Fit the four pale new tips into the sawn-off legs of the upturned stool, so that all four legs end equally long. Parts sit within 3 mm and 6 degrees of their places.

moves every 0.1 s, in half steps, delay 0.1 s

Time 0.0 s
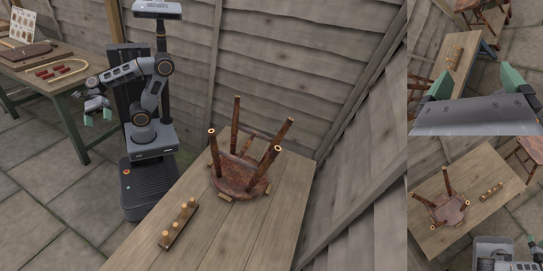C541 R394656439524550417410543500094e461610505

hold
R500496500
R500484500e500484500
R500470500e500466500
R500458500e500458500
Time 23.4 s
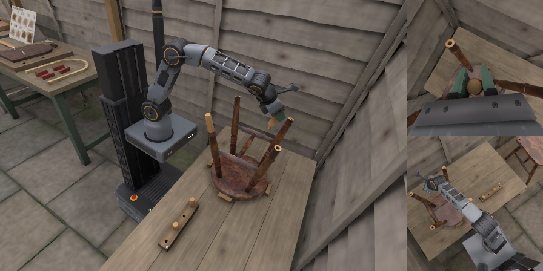C541 R598628433563577506513496401025e486579459

R572464566502494501500
R568466562
R554472548
R537482532
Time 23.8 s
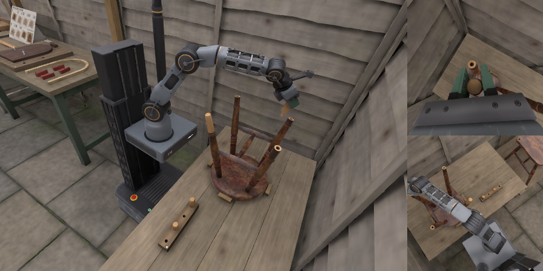C541 R611622445562578508516497401025e495584460

R519490516
R507496505
hold
hold
hold
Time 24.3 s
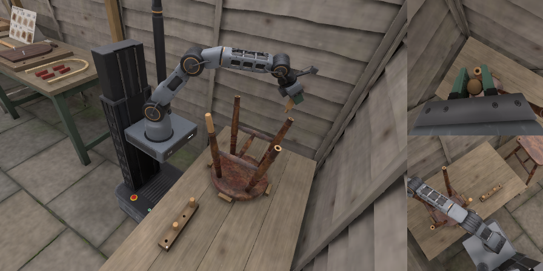C541 R615620449563578508516497401025e500587461

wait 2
R516504502
R534510507501500503500
R544518509
R540520508
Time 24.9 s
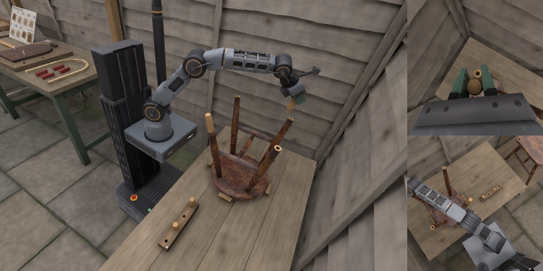C541 R618621449562578508516497401025e504590461

R528522505
R520524504
R510520502
R503516499
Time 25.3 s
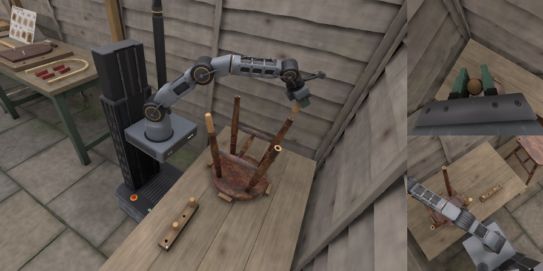C541 R625626451562578508516498401025e511596461

R498514499
R496516498
R496516498
R494516498
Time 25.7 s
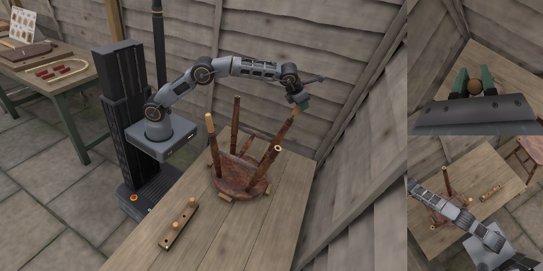C541 R625629451562578508516497401025e511595461

R496510498
hold
hold
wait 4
R496508498
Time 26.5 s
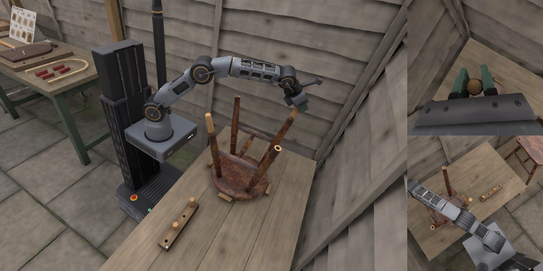C541 R625632450562578508516498401025e510595461

R494518498
R494522498
R494518498
R496510498
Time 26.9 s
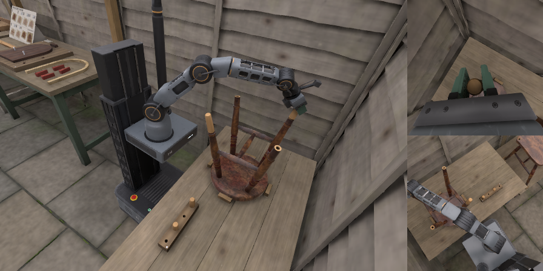C541 R624635450562578508516498401025e509594461

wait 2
R498502499499500502527
R498500499
R498498499
hold
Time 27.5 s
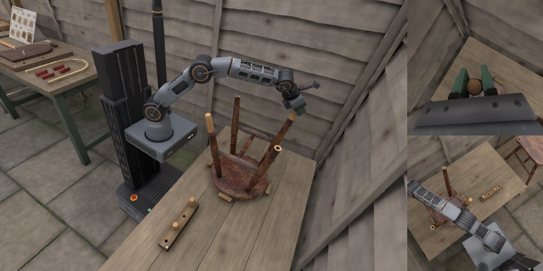C541 R624636450562578508516498401025e509594461

hold
R500498500
hold
hold
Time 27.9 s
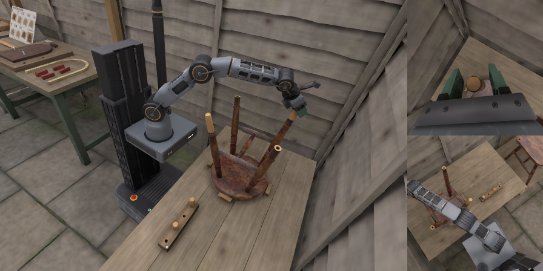C541 R624635450562578508516497401052e509594461

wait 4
R500502500
hold
hold
hold
R489482500
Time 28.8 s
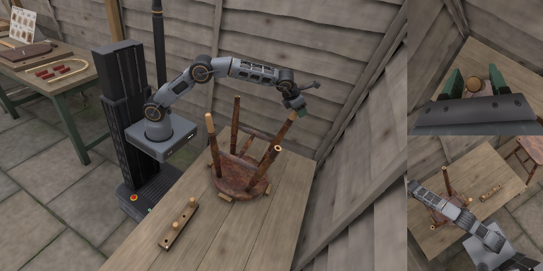C541 R624636450562578508516497401052e509594461

R476464497
R452450491
R433450484
R417462471
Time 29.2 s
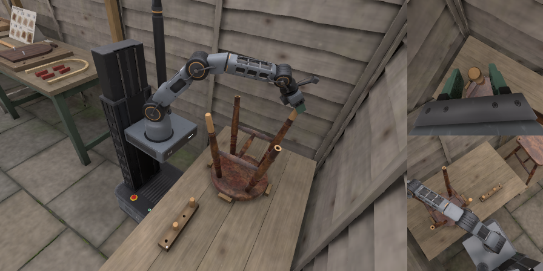C541 R618629449562578508516497401052e504589461

R409482459500498500500
R412504447
R416518440500498500500
R422526436499496497500
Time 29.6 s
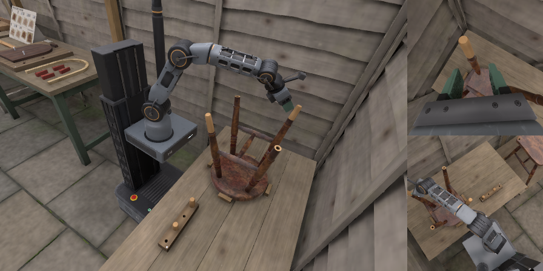C541 R599624441562578509517498401052e487579461

R426532433
R428538432
R431540431501500498500
R434542434501502498500
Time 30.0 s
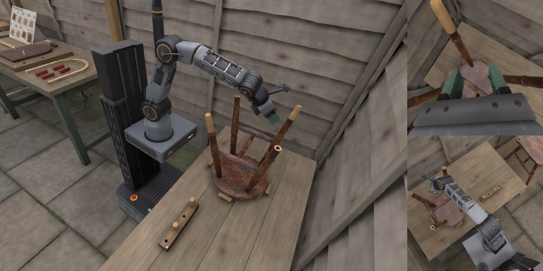C541 R583631426563577510518497402052e476576459

R432548433501504498500
R433552436501506498500
R434554439501508498500
R435556443498510499500
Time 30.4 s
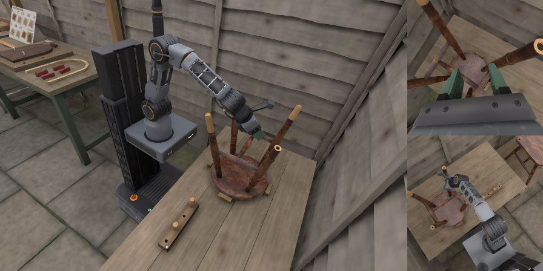C541 R568641412565575509516498401052e472575457

R434560445498512499500
R432562449501514498500
R433566453501516498500
R431568457501520498500
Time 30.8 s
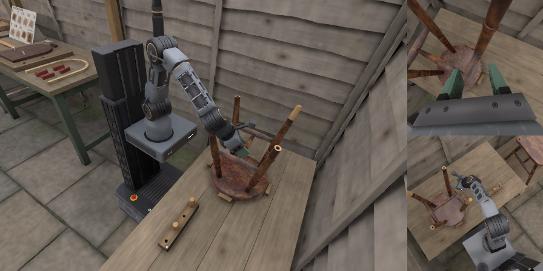C541 R551656399568574502505498400052e469575453

R432570461501522498500
R432572466501524498500
R432574470501524498500
R431578474501526498500
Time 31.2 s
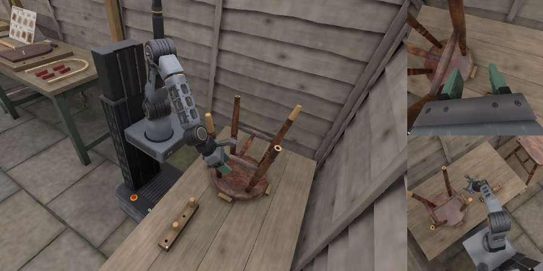C541 R537669391569572493491499400052e469576449

R433576479501528498500
R433576484500528500500
R435576489498526499500
R437580491499524497500
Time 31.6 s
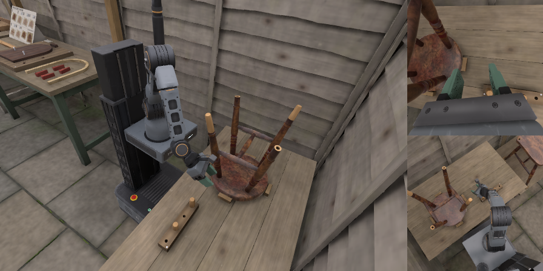C541 R522686387567572479471500404052e469579440

R435582495500520500500
R440580499500514500500
R447576502498508499500
R464562503
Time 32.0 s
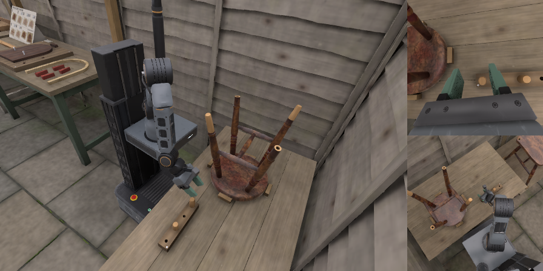C541 R508704386564571470457500410052e469587426

R480542501
R491520501
R497506501
hold
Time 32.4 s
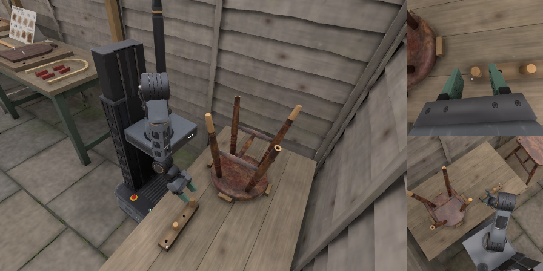C541 R503714387564570468455500410052e468594417

hold
hold
R510516496502502501500
R518534492
R523544490
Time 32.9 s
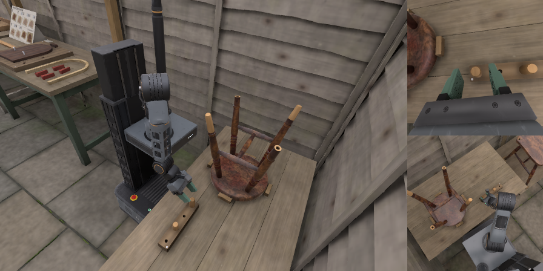C541 R504715387563571468455500411052e469595416

R523546490501500498500
R521538491
R516526493500500500484
R508514497
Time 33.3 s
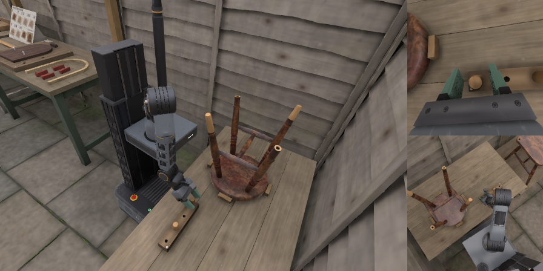C541 R509724385563571469455501411052e474604409

R503506499
hold
R500500500
hold
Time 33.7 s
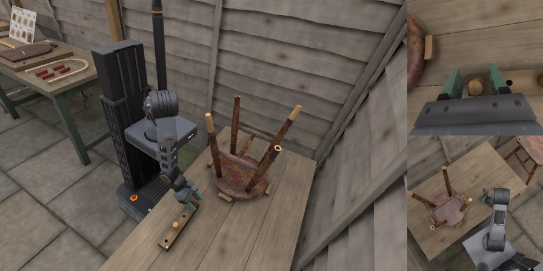C541 R510726384563571469455501411052e476606408

hold
R500500500500500500460
R500500500500500500460
hold
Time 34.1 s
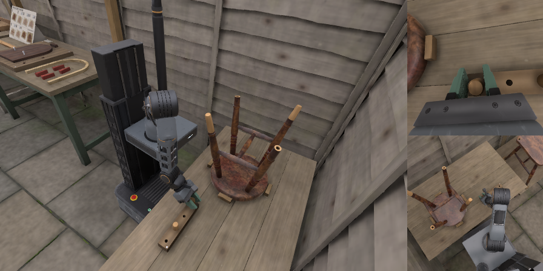C541 R510726384563571468455501411027e476606408

hold
hold
hold
R500484500
R500466500
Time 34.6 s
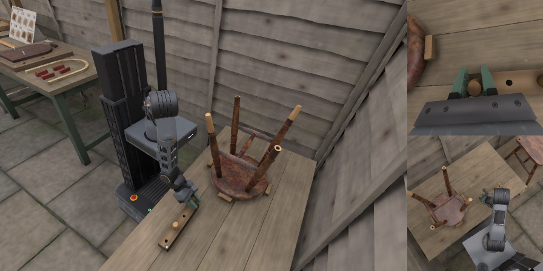C541 R510726384563571469455501411026e476606408

R500448500
R499436502
R501416503500498500500
R503402503500494500500
